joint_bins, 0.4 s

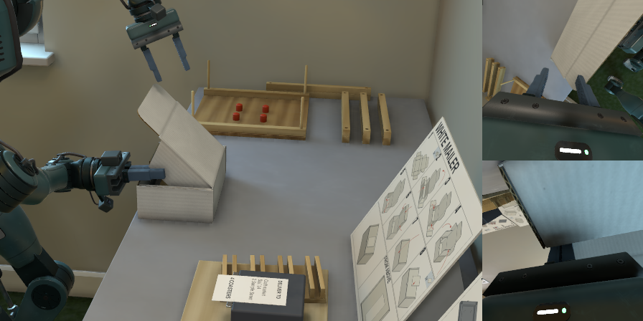R joints 52 30 -108 109 -50 -96 111, 472 -96 902, 99 -3 11, 2 100 3, 2. L joints 127 28 -116 112 -84 65 6, 465 82 1063, 38 -4 -92, -89 -29 -35, 54. Torso joints 393. Base. Camera 779 -1554 1575, -9 91 -40, 99 11 2

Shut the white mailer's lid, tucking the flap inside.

128 128 128 128 128 128 128 0 111 68 139 74 148 142 83 124 128 128 128 128
